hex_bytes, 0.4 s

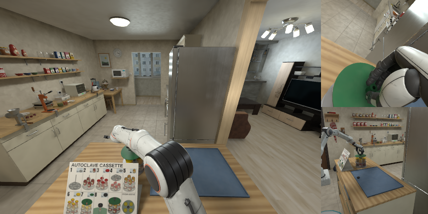R -217 607 661, 2 100 9, 20 -9 98, 10, tips 21 50 176, 34 81 178, 9 81 177, -15 60 80, -31 59 72. Base. Camera 819, 0 37 93, 100 0 0

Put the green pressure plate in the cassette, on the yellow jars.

7FF7FB82F800800800FFF800800800800800800800800800800800800800800800800800800
